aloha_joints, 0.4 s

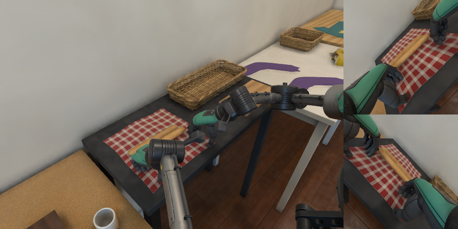R joints 69 39 -52 124 34 -104 67, 518 -113 856, 0 -1 -100, 99 -16 1, 40, tips 15 19 125, 21 74 125, 4 74 126, -12 76 122, -27 77 109. L joints 103 41 -88 98 73 -57 27, 604 61 855, 0 -1 -100, -82 57 -1, 41, tips 15 -19 124, 21 -74 126, 4 -75 125, -12 -75 122, -27 -77 109. Torso joints 144. Base. Camera 378 420 1396, 33 -71 -61, -91 -41 -2
[1.803, 0.724, -1.534, 1.716, 1.278, -0.992, 0.468, 0.42, 0.015, -0.019, 0.124, 0.021, -0.074, 0.126, 0.004, -0.075, 0.125, -0.012, -0.075, 0.122, -0.027, -0.077, 0.109, 1.201, 0.683, -0.913, 2.159, 0.601, -1.820, 1.170, 0.41, 0.015, 0.019, 0.125, 0.021, 0.074, 0.125, 0.004, 0.074, 0.126, -0.012, 0.076, 0.122, -0.027, 0.077, 0.109, 0.144, 0.000, 0.000, 0.000]

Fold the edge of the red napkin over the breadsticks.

[1.791, 0.718, -1.538, 1.706, 1.270, -0.982, 0.465, 0.42, 0.015, -0.020, 0.124, 0.021, -0.075, 0.126, 0.004, -0.075, 0.125, -0.012, -0.075, 0.122, -0.027, -0.077, 0.109, 1.185, 0.687, -0.923, 2.151, 0.586, -1.799, 1.171, 0.41, 0.015, 0.020, 0.124, 0.021, 0.074, 0.126, 0.004, 0.074, 0.126, -0.012, 0.075, 0.122, -0.027, 0.077, 0.109, 0.144, 0.000, 0.000, 0.000]
